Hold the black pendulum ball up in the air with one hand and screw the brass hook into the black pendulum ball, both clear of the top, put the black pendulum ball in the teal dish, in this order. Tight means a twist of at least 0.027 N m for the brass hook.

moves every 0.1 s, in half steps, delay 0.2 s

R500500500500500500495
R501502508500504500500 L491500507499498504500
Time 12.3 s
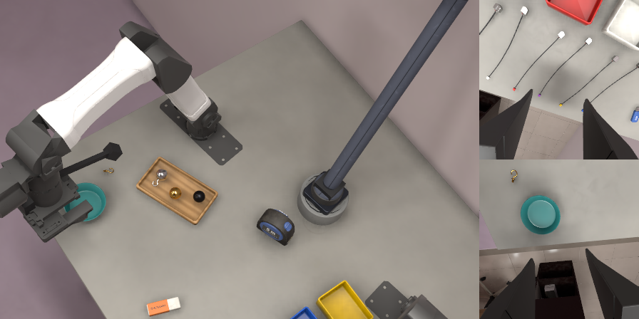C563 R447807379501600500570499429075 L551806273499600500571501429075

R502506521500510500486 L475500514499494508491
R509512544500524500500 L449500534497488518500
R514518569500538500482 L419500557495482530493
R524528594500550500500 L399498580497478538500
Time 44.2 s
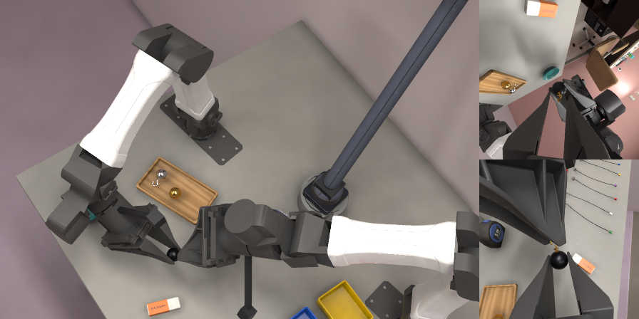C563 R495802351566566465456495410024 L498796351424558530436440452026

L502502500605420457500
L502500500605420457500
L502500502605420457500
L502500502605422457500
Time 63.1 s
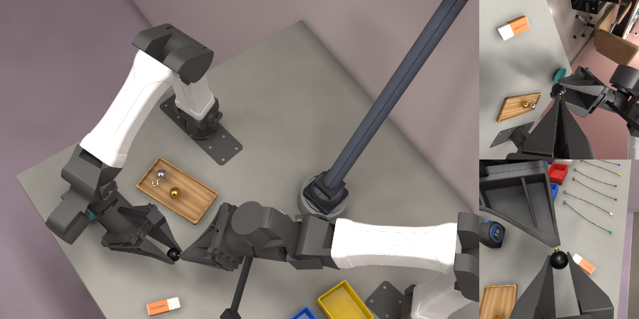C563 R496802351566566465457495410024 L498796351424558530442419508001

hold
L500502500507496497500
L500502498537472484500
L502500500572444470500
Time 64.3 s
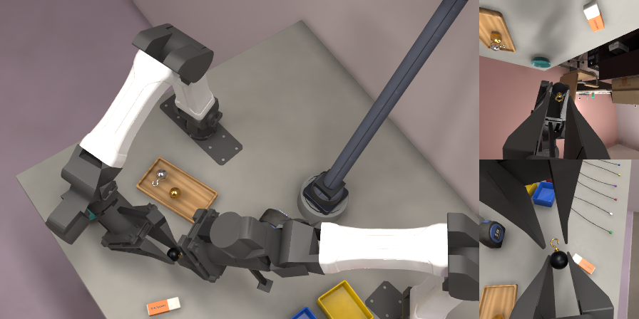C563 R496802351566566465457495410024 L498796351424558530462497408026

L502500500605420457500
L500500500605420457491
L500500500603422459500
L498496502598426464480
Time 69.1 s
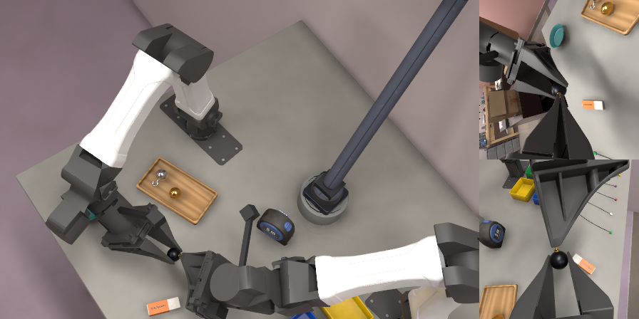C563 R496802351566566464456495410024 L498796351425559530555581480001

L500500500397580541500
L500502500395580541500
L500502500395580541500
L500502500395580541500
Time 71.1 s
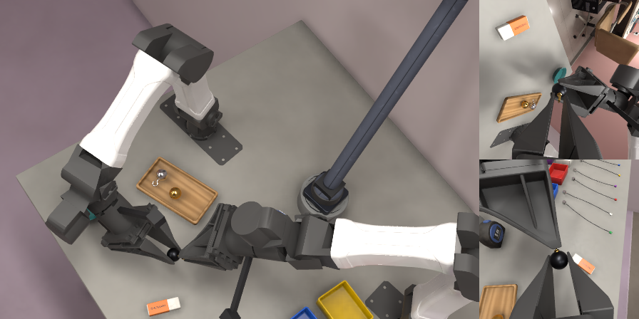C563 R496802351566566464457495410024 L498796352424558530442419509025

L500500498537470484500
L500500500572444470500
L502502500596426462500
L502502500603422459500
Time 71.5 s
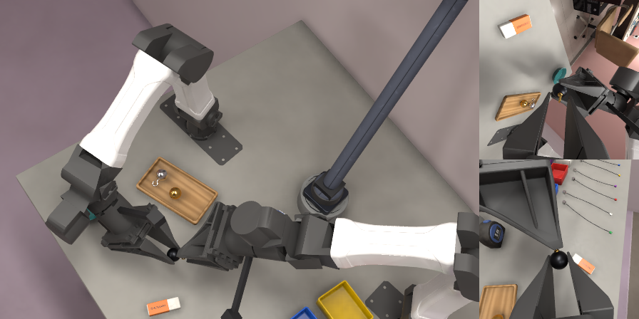C563 R496802351566566464457495410024 L498796351424558530439421499026

L502502500605420457500
L502502502605420457500
L502502502605420457500
L502502500603422457500
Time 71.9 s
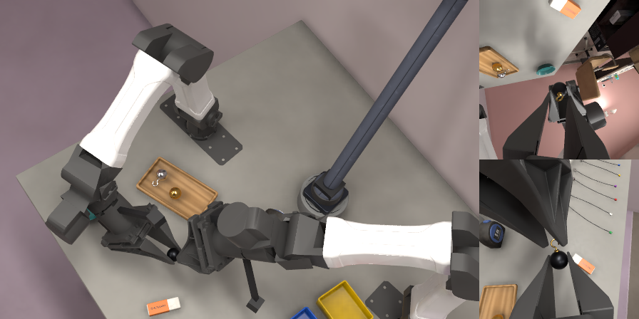C563 R496802351566566464457495410024 L498796351424558530443462428026

L502502500603422457500
L502500502605422457500
L500500502605420457500
L500500502605420459491
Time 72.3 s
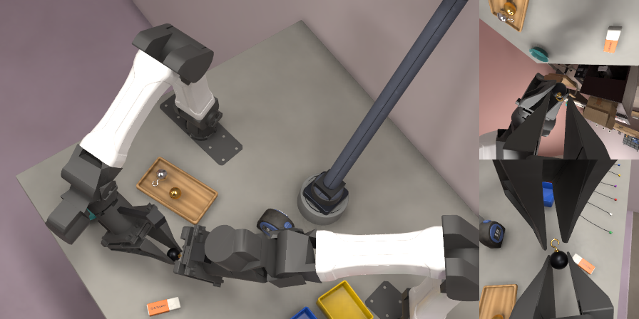C563 R496802351566566464457495410024 L498796351424558529488532406026

L500502500605420459500
L500498500600424463483
L498496502567450475500
L500498500531476487500
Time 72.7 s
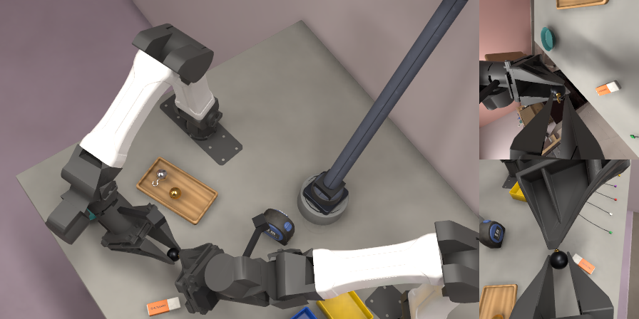C563 R496802351566566464457495410024 L498797351425559529543578455017

L500498500509494497500
L500498500495502503500
L500498500463528516500
L498498498428556530500
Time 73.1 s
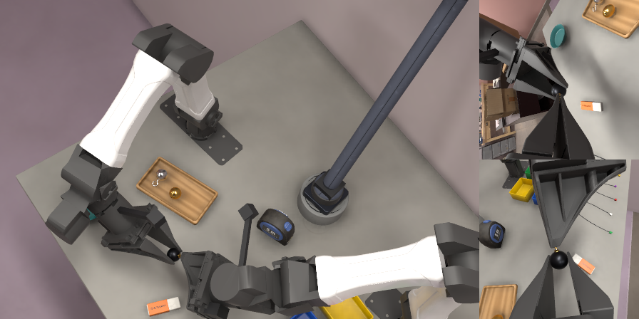C563 R496802351566566464457495410024 L498797351425559530559580490001

L498500498404574538500
L498500498397578541500
L498500500397580541500
L498500500397580541500
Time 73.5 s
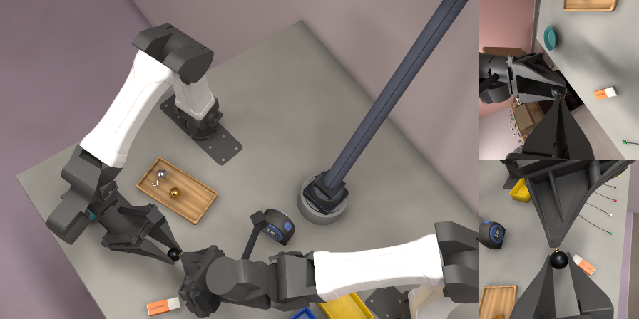C563 R496802351567565464456495410024 L498796352425558530537576446001

L500500500395580541500
L500500500395580541500
L500500500397580541500
L500500500397580541500
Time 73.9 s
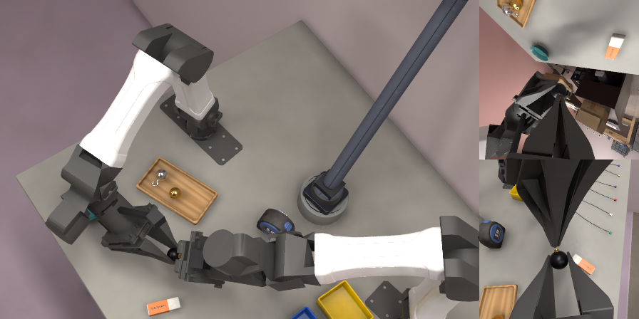C563 R496802351566566464456495410024 L498796351424558530480523405001

L502500500397580541500
L502502500395580541500
L502502502395580541500
L502502502402574538525
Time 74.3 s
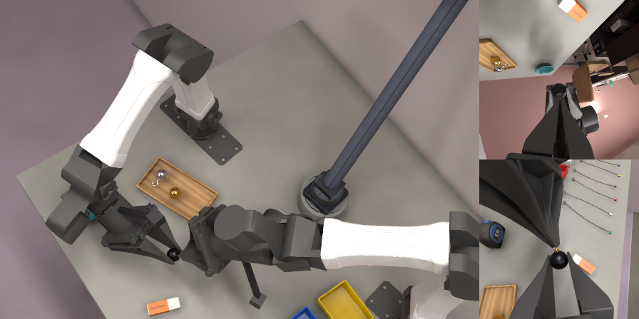C563 R496802351566566464456495410024 L497796351424558530439454435001

L502502500435550525500
L502502500470524511500
hold
L500498502504498501500
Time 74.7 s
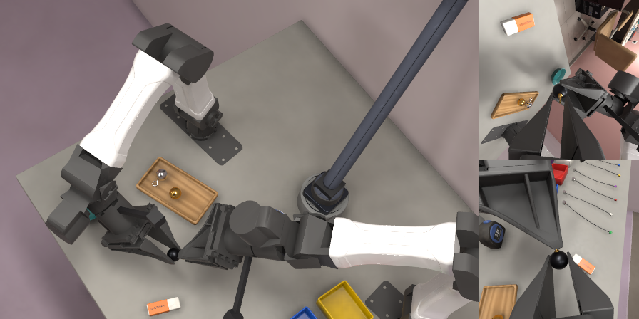C563 R496802351566566464456495410024 L498797351424558530440420504026

L500498500537472486500
L500496500572444472500
L500498502596426464500
L500502502603422459500
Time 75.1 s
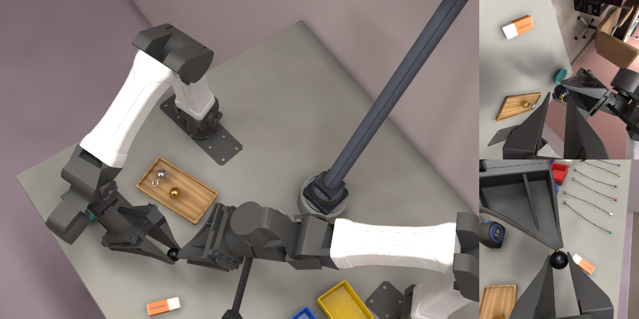C563 R496802351566566464456495410024 L498797351425558530438421499026

L502502502605422457500
L502502502603422457500
L502502500603420457500
L500502500605420457500
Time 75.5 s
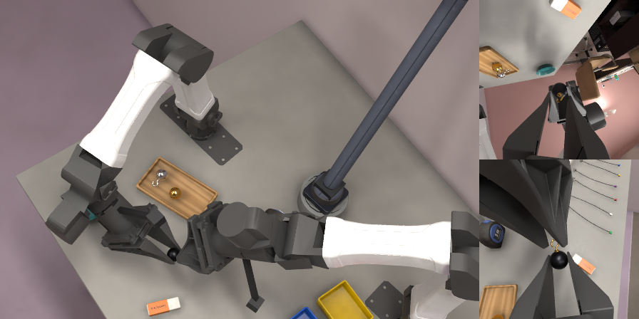C563 R496802351566566464456495410024 L497796351424558530443462427026

L502500502605422459500
L502500502605422457500
L500500502605420457500
L498500502605420459491
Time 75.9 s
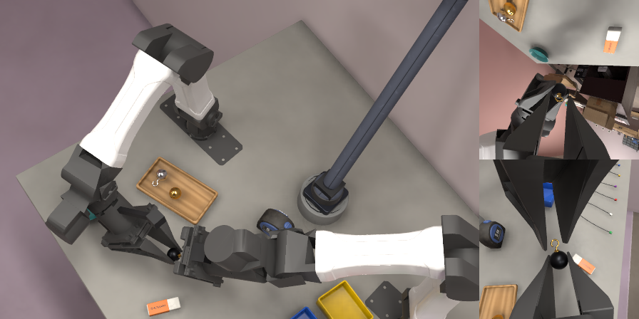C563 R496802351566566464456495410024 L498796351424558530488532406026

L498500500605420459500
L498496500598424462475
L498496500567450475500
L500498500530476489500
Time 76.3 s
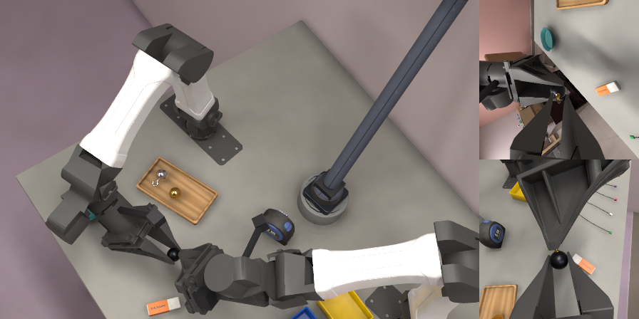C563 R496802351566566464456495410024 L498797351425559529544578455017

L500498500509494497500
L500498498495504503500
L500498502463528516500
L500498502428556530500
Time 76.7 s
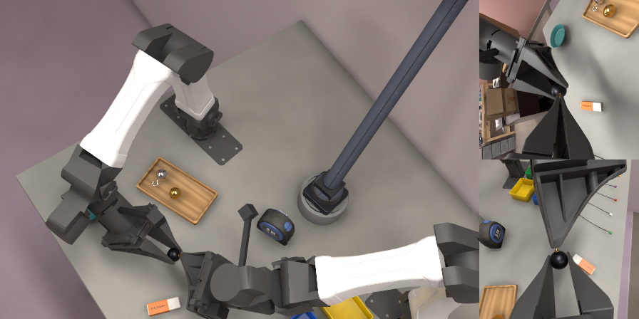C563 R496802351566566464456495410024 L498797351425559530559580490001

L500498500404574538500
L500500500397580541500
L500500500397580541500
L498500500397580541500
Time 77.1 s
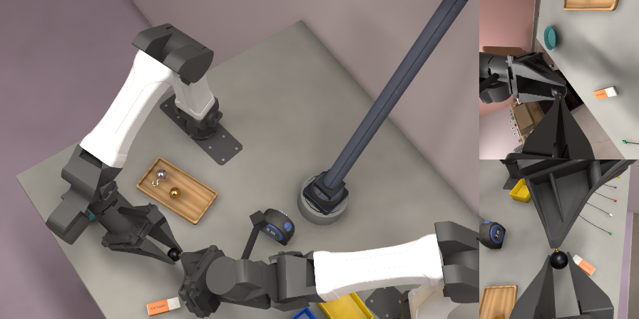C563 R496801351567565464456495410024 L498796352424558530537576446001

L500500500395580541500
L500502500395580541500
L500500500395580541500
L500502500395580541500
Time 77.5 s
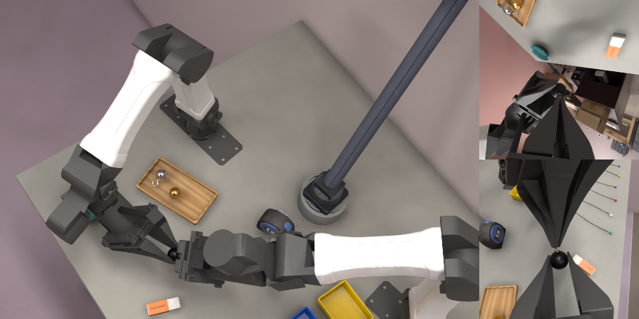C563 R496802351567566464456495410024 L498796352424558530481524405001

L502502500395580541500
L502502500395580541500
L502502500395578541500
L502502500402574538500
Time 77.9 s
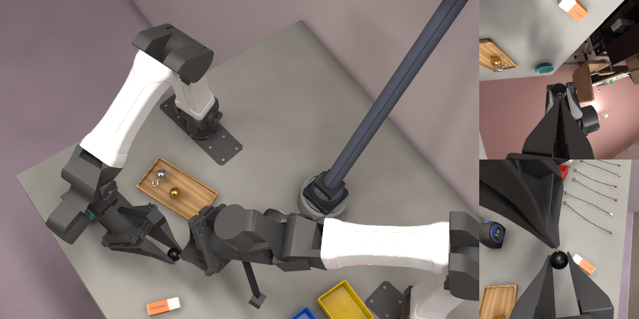C563 R496802351566566464456495410024 L497796351424558530439454436001

L502502500435550525500
L502502500468524511500
hold
hold
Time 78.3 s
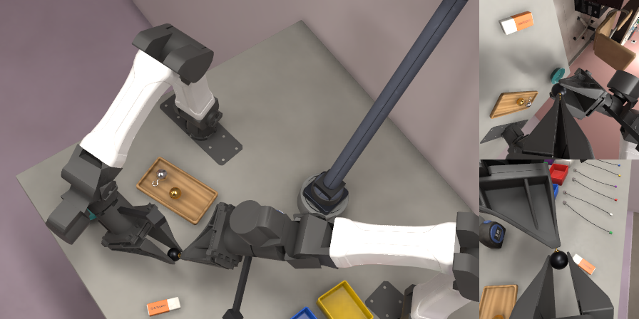C563 R496802351566566464456495410024 L497796352424558530441420504001

L502502498498500500525
hold
hold
hold
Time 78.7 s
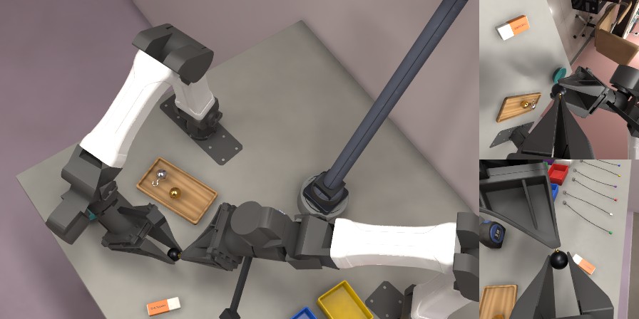C563 R496802351566566464456495410024 L497796352424558530442419509012

L500500498505496497500
L500500498537472484500
L500500498572444470500
L502502500594426462500
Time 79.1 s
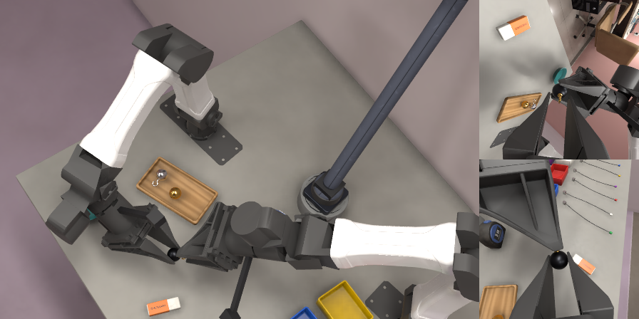C563 R496802351566566464456495410024 L498796352424558530441420508026

L502504500603420459500
L502504502605420457500
L502502502605422457500
L502502502605422457500
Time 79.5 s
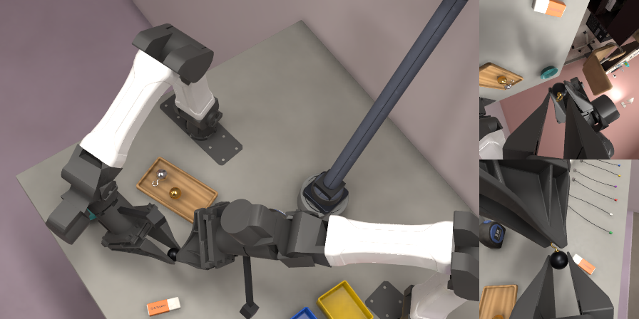C563 R496802351566566464456495410024 L497796351424558529437447443026

L502502500605420457500
L502502500603420457500
L502500500603422457500
L500500502605422457500
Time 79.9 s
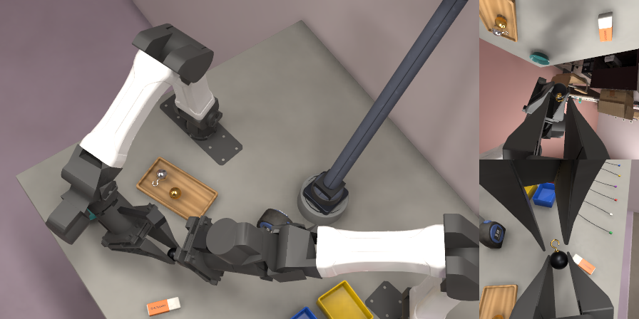C563 R496802351566566464456495410024 L497796351424558530474515405026

L500502502605422459497
L500500500605420459500
L500498500598426462497
L498496500565450475500
